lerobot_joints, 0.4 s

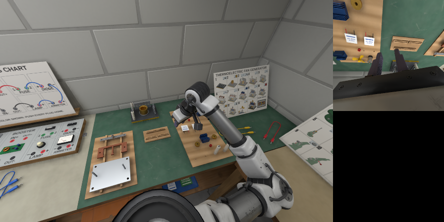R joints 83 70 -65 128 -96 104 11, 631 -135 140, 27 14 -95, -46 89 0, 30. Torso joints 663. Base. Camera 250 -12 593, 72 -11 -69, -15 -99 0
{"j1.pos": 83.3, "j2.pos": 69.6, "j3.pos": -65.5, "j4.pos": 128.3, "j5.pos": -96.2, "j6.pos": 104.0, "j7.pos": 10.7, "grip.pos": 28, "t1.pos": 662.8, "forward.pos": 0.0, "left.pos": 0.0, "turn_left.pos": 0.0}

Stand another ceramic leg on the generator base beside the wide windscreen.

{"j1.pos": 100.7, "j2.pos": 63.3, "j3.pos": -62.6, "j4.pos": 130.3, "j5.pos": -93.0, "j6.pos": 103.8, "j7.pos": -5.4, "grip.pos": 28, "t1.pos": 662.7, "forward.pos": 0.0, "left.pos": 0.0, "turn_left.pos": 0.0}
